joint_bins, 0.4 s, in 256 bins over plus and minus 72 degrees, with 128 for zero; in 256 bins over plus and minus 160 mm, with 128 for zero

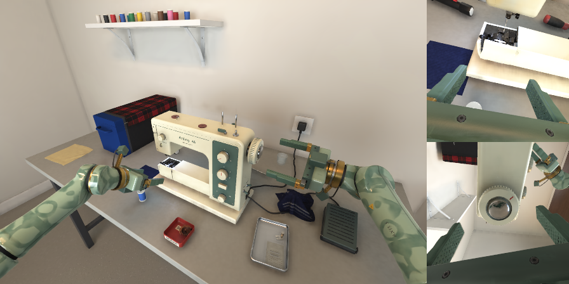R joints 63 9 -26 60 128 -71 -72, 672 -1 249, 22 98 0, -92 21 -33, 110. L joints 28 52 -12 94 -140 50 -13, 632 419 100, 82 -15 -56, -19 -98 -1, 90. Torso joints 251. Base. Head 19 29. Camera 190 29 551, 82 28 -49, 32 -95 0

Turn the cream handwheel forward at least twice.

128 128 128 128 128 128 128 255 90 147 160 159 119 141 155 209 128 128 128 128 128 128
